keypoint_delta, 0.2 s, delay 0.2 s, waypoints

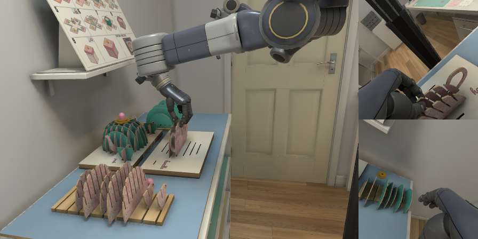R 112 120 1209, 0 100 0, -82 0 57, 96, tips 15 -12 123, 21 106 124, 4 106 125, -13 107 122, -28 104 102. L -18 310 883, 0 100 -1, -92 0 39, 0, tips 16 -42 124, 21 -56 125, 4 -54 122, -10 -40 66, -21 -39 60. Base. Camera 436, -2 32 95, 100 6 0

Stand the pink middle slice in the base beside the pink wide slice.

R500500500501500501501500501 L500507499t502486494i499506498m500505498r500500500l499500500 B500500500
